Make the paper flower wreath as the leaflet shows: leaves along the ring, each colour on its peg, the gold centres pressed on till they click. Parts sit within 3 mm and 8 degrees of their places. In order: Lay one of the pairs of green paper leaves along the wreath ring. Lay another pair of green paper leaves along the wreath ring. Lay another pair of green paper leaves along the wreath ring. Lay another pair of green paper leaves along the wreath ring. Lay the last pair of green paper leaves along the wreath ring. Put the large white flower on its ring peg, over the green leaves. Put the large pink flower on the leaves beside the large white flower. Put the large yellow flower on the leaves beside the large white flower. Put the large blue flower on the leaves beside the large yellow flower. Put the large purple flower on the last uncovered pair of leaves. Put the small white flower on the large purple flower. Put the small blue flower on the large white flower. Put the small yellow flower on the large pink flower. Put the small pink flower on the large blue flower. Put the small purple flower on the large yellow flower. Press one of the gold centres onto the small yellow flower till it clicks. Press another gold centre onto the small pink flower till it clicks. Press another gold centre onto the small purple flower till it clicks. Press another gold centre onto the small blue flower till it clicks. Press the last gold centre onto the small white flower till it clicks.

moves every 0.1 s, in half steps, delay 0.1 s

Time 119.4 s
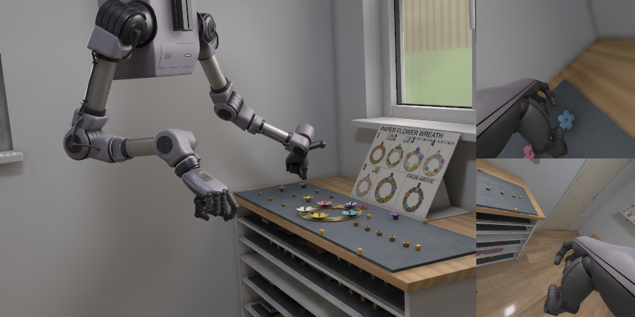C509 R481593587500600500585500448023t515521609i523573610m505543574r489540566l473537559e391544641 L558619819500600500524500403023t515480608i523428609m505457574r489460566l473463559e490535779

L498524501
L500528500
L500524500
L500518500
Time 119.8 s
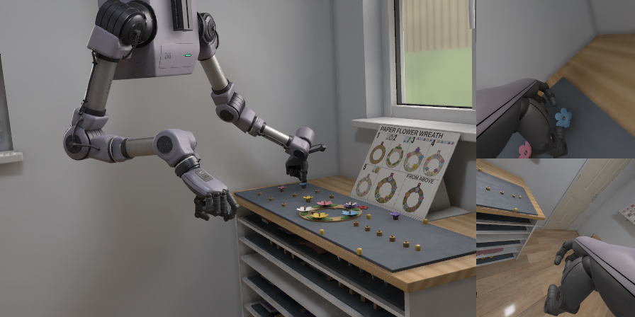C509 R481593587500600500585500448023t515521609i523573610m505543574r489540566l473537559e391544641 L558623820500600499524499403023t515480608i523428609m505457574r489460566l473463559e493537775

L500510500
hold
hold
Lt500498500i500501500
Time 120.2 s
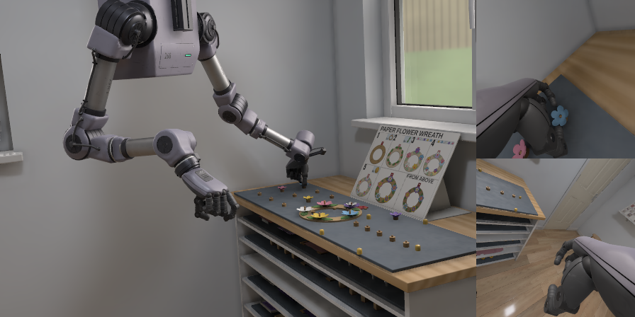C509 R481593587500600500585500448023t515521609i523573610m505543574r489540566l473537559e391544641 L558625820500600500524500403023t515480608i523428609m505457574r489460566l473463559e494538773

Lt500494500i499505500
Lt500491500i499508500
Lt500490500i499510500
Lt500501499i500501499
Lt501502499m500500497r500500498l500499498
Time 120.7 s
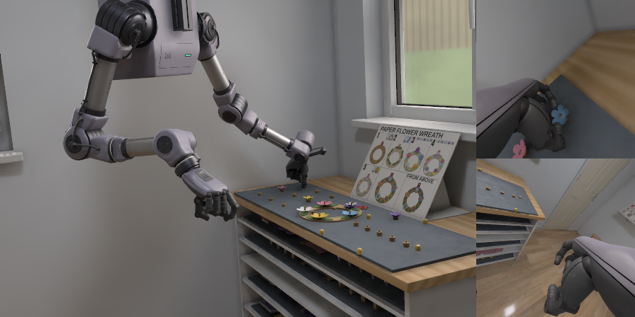C509 R481593587500600500585500448023t515521609i523573610m505543574r489540566l473537559e391544641 L558625819500600500524500403011t515472609i522435610m505457574r489460566l473463559e494538773

Lt501500499i500501499r500500497l500500498
Lm500500497r500500497l500500497
Lm500500497r500500497l500500498
Lt500498500i500502500r500499498
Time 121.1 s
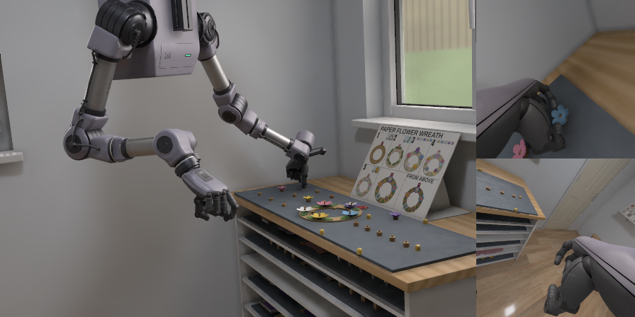C509 R481593587500600500585500448023t515521609i523573610m505543574r489540566l473537559e391544641 L558625820500600500524500403012t516473608i523435609m505456571r489460563l473462556e494538773

Ll500499499
hold
L500496500t501497499
L499488498i500502499
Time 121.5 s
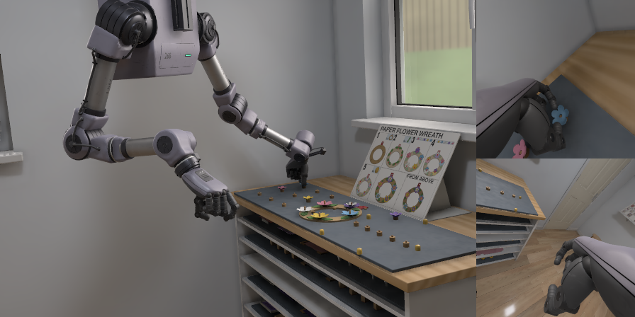C509 R481593587500600500585500448023t515521609i523573610m505543574r489540566l473537559e391544641 L558625820500600500524500403012t515473608i522436609m505456569r488459561l473461555e494538774

L500480500
L499474498501498502500t500498500
L497466479
L495464452500496500500
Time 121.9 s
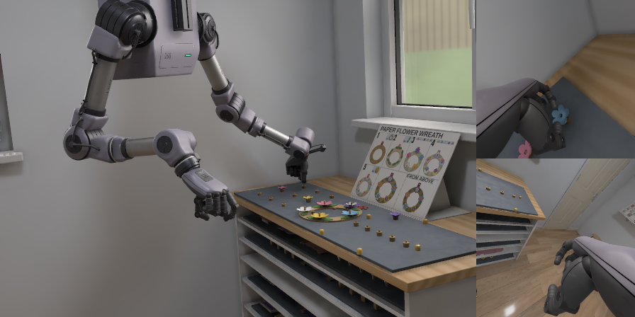C509 R481593587500600500585500448023t515521609i523573610m505543574r489540566l473537559e391544641 L558620819500600500524500403011t515473608i522436609m505456569r488459561l473461555e490536778

L489478425500494500500
L489492405498492501500
L488500391498490501500
L490500386500490500500
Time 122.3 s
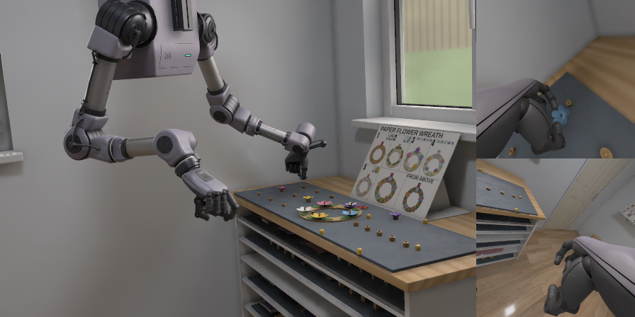C509 R481593587500600500585500448023t515521609i523573610m505543574r489540566l473537559e391544641 L556616802500600500529500404011t515473608i522436609m505456569r488459561l473461555e485540773

L490502386500490500500
L490502386498490501500
L488502387498490501500
L488502387500490500500
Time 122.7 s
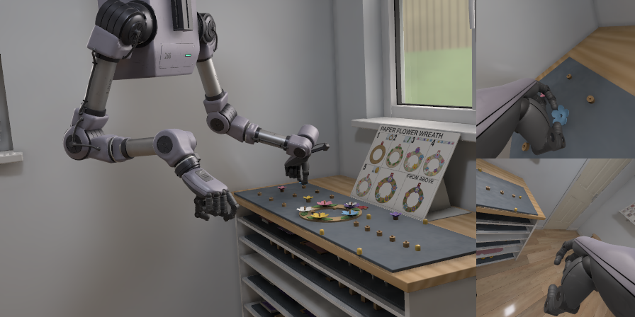C509 R481593587500600500585500448023t515521609i523573610m505543574r489540566l473537559e391544641 L553616777500600500536500407011t515473608i522436609m505456569r488459561l473461555e483548757

L488502387500490500500
L487500385500490500500
L488500387499490503500
L488502387499490503500
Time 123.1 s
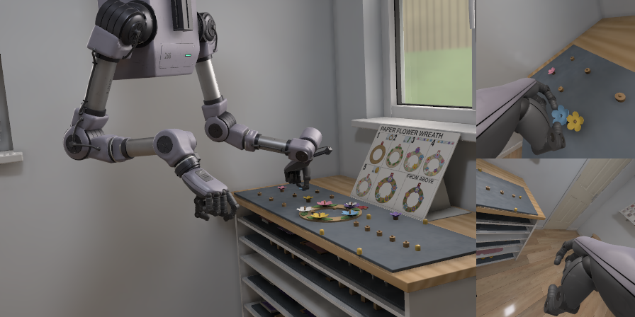C509 R481593587500600500585500448023t515521609i523573610m505543574r489540566l473537559e391544641 L551616753500600500543500410011t515473608i522436609m505456569r488459561l473461555e483552738

L490502386500490500500
L487502390500490500500
L488502399500492500500
L490504411500494500500
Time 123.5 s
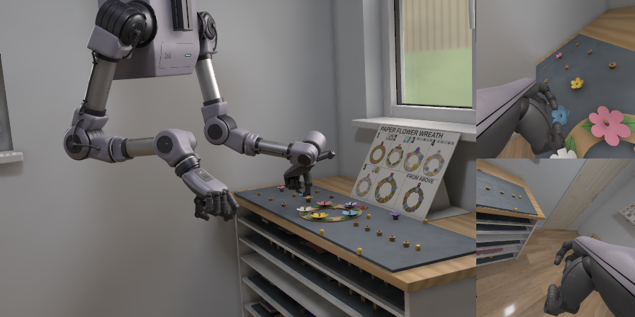C509 R481593587500600500585500448023t515521609i523573610m505543574r489540566l473537559e391544641 L548616729500600500549500413011t515473608i522436609m505456569r488459561l473461555e483551720

L494506441500494500500
L496508465
L497512488
L500514496
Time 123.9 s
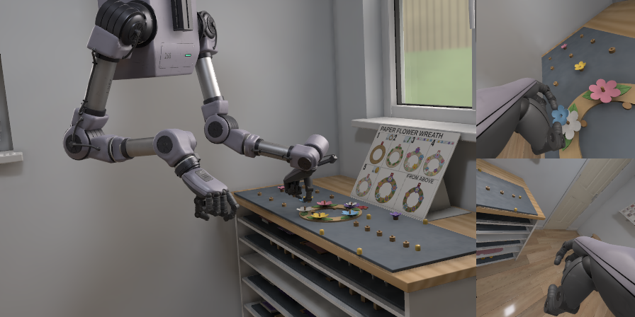C509 R481593587500600500585500448023t515521609i523573610m505543574r489540566l473537559e391544641 L547618717500600501552501415011t515473608i522436609m505456569r488459561l473461555e484550713

L500510500
hold
hold
hold
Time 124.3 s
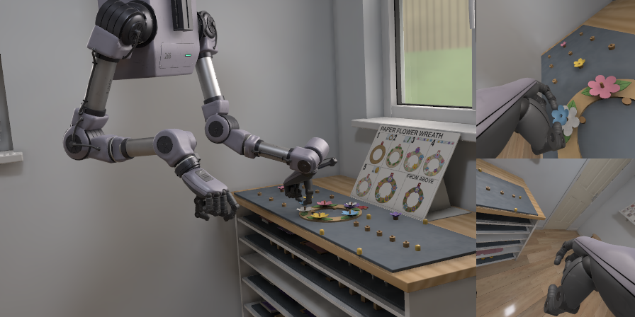C509 R481593587500600500585500448023t515521609i523573610m505543574r489540566l473537559e391544641 L547619717500600500552501415011t515473608i522436609m505456569r488459561l473461555e485550713

L500504500498498501500
L500508500497496499500
L501508502499496498500
L500510500
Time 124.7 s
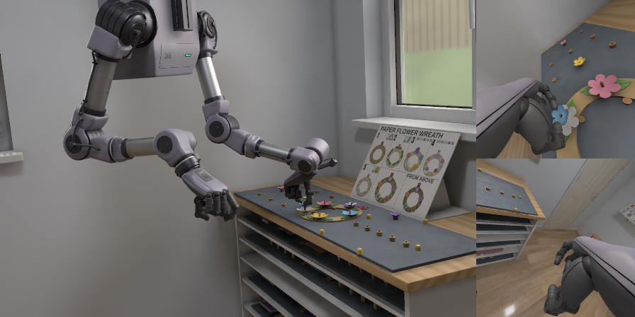C509 R481593587500600500585500448023t515521609i523573610m505543574r489540566l473537559e391544641 L547621717500600500554499416011t515473608i522436609m505456569r488459561l473461555e485550713

L500512500
L500512500
L500510500
L500508500i500501500
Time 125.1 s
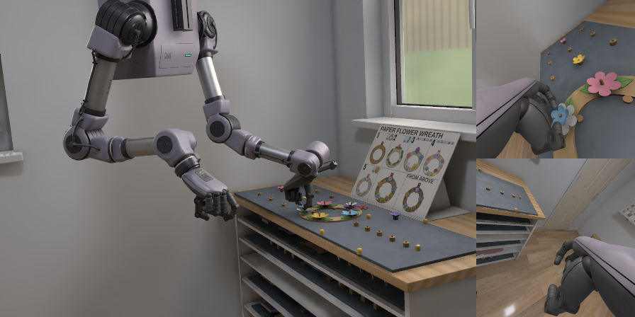C509 R481593587500600500585500448023t515521609i523573610m505543574r489540566l473537559e391544641 L547623717500600500554500416011t515473608i522436609m505456569r488459561l473461555e486550713

L500506500t500499500
Lt500501500i500499500
hold
Lt500502500i500499500
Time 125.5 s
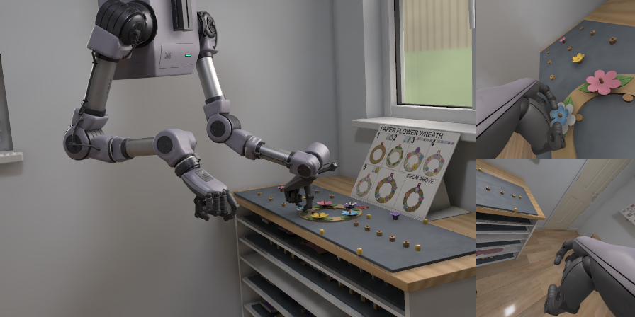C509 R481593587500600500585500448023t515521609i523573610m505543574r489540566l473537559e391544641 L547624717500600500554500416012t515473609i523435609m505456569r488459561l473461555e486549713

Lt500504500i500496500m500500502r500500502l500500502
Lt500505500i500495500m500500504r500501503l500501503
Li500495500m500500504r500501504l500501503
Lm500500503l500501502
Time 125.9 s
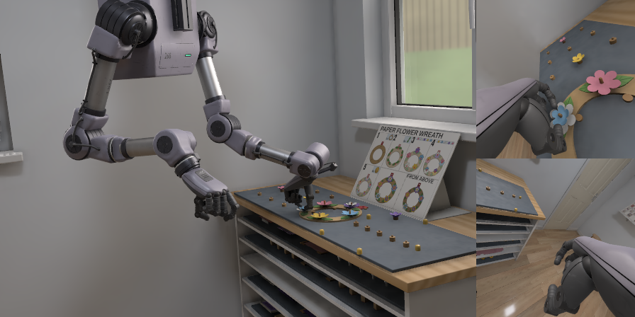C509 R481593587500600500585500448023t515521609i523573610m505543574r489540566l473537559e391544641 L547624717500600500554500416019t515478608i523430609m505457572r489460564l473462558e486550713

Lr500500502
Lm500500501l500500501
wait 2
L500482500
L499466503t500501500i500499500
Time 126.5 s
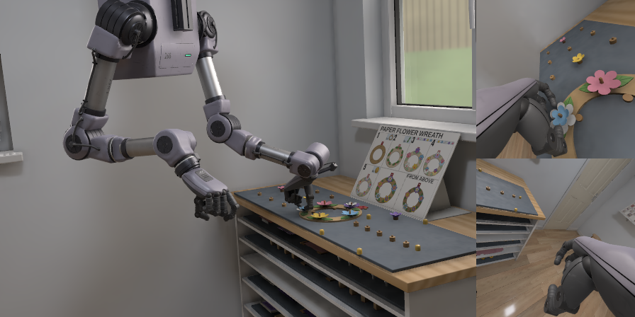C509 R481593587500600500585500448023t515521609i523573610m505543574r489540566l473537559e391544641 L547622717500600500554499416021t515478608i523429609m505457574r489460566l473462559e486550713

L504464519501504502500
L508470537501510502500
L513482559500514500500
L512494574500516500500
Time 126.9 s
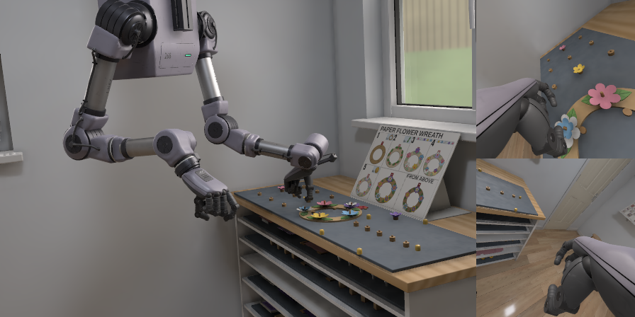C509 R481593587500600500585500448023t515521609i523573610m505543574r489540566l473537559e391544641 L548616725500600500549500413022t515479608i523428609m505457574r489460566l473462559e483551719

L516500583500518500500
L518500587500518500500
L517500590500518500500
L515500586502520499500
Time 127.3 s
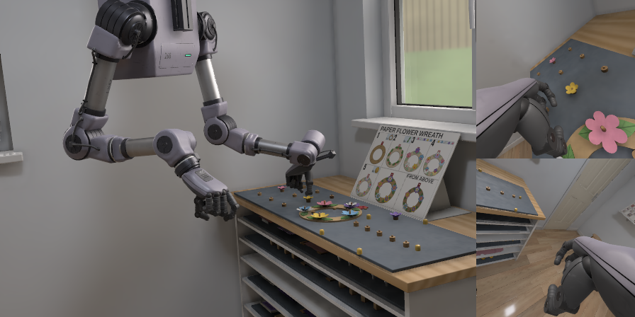C509 R481593587500600501585500448023t515521609i523573610m505543574r489540566l473537559e391544641 L552616743500600499536500407022t515479608i523428609m505457574r489460566l473462559e483552733

L515504579502518499500
L513510566500516500500
L509512548500510500500
L504510528500506500500
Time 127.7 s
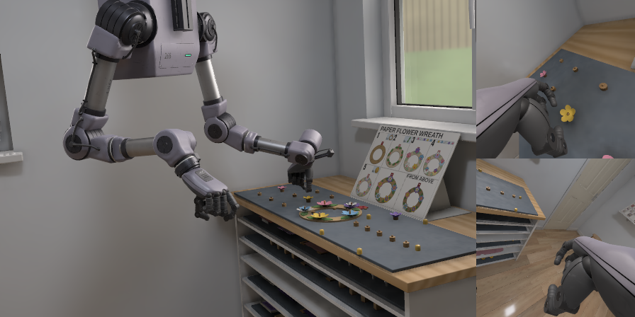C509 R481593587500600501585500448023t515521609i523573610m505543574r489540566l473537559e391544641 L555618758500600500526500403022t515479608i523428609m505457574r489460566l473462559e482551744

L502506511
hold
hold
hold
L502512499
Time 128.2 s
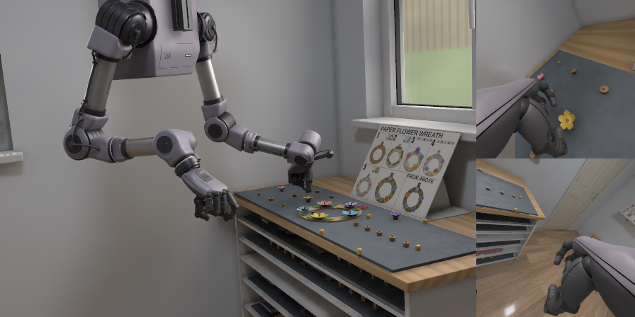C509 R481593587500600500585500448023t515521609i523573610m505543574r489540566l473537559e391544641 L555619759499600500524500403022t515479608i523428609m505457574r489460566l473462559e482551745

L500524500
L499526498
L499524498
L502518499
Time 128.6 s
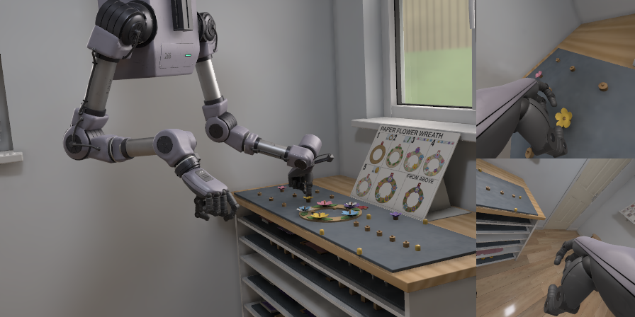C509 R481593587500600500585500448023t515521609i523573610m505543574r489540566l473537559e391544641 L555623759499600500524500403022t515479608i523428609m505457574r489460566l473462559e484551743

L502510499
L500504500
hold
hold
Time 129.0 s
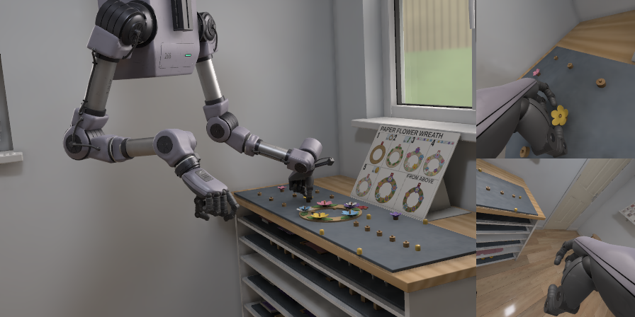C509 R481593587500600500585500448023t515521609i523573610m505543574r489540566l473537559e391544641 L555625759500600500524500403022t515479608i523428609m505457574r489460566l473462559e484551742

Lt501498500i500501500
Lt500494500i499505500
Lt500491500i499508500
Lt500491500i499510500
Lt500501499i500501499m500500499r500500499l500500499
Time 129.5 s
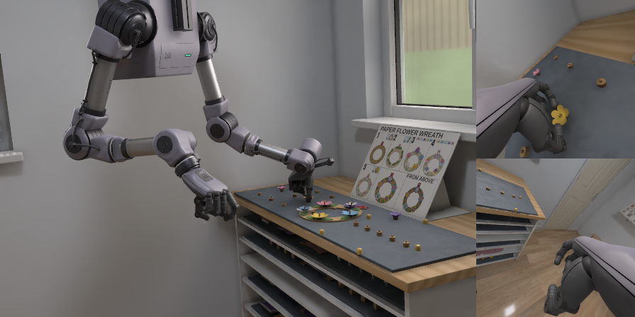C509 R481593587500600500585500448023t515521609i523573610m505543574r489540566l473537559e391544641 L555625759500600500524500403012t515473609i523434609m505457574r489460566l473462559e484551742

Lt501502499m500500497r500500497l500500498
Lt501499499i500501499l500500497
Lt500499500m500500497r500500497
Lm500500497r500499498l500499498
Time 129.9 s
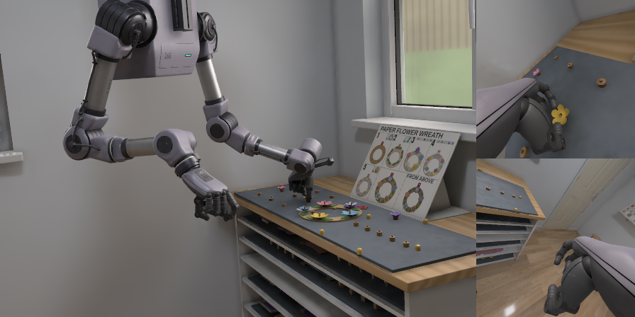C509 R481593587500600500585500448023t515521609i523573610m505543574r489540566l473537559e391544641 L555625759500600500524500403012t516473608i523435609m505457571r489460563l473462557e484551742

Lt500498500i500502500r500499498
L500500500
hold
L500494500i500502499
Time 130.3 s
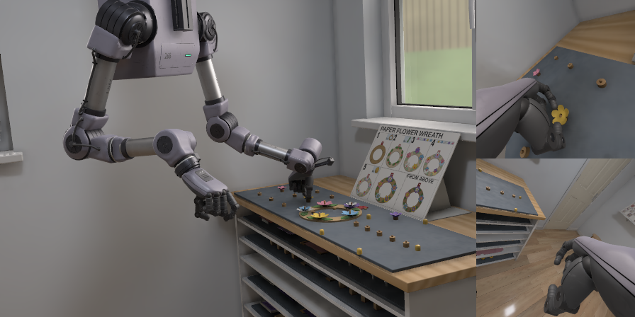C509 R481593587500600500585500448023t515521609i523573610m505543574r489540566l473537559e391544641 L555625759500600500524500403012t515473608i523435609m505457569r488459561l473461555e484551743

L500488500t501498499
L500482500t501498499
L502474496
L509466479500494500500
